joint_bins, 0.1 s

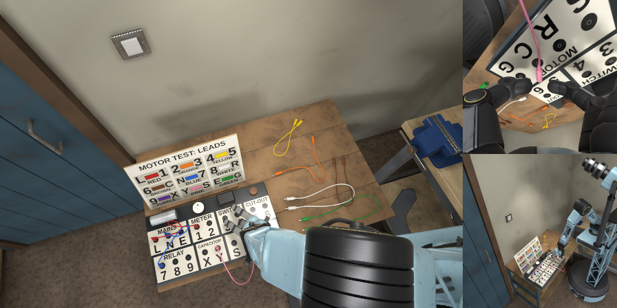R joints -86 42 -17 130 -26 12 46, 286 420 98, 26 -10 -96, 60 80 8, 23, tips 0 -24 158, 30 125 157, 0 22 160, -30 125 157. Torso joints 522. Camera 108 483 1172, 42 0 -91, -14 -99 -6

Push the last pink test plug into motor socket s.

127 133 128 126 130 126 131 37 128 128 128 128 128 128 128 128 128 128 128 128 128
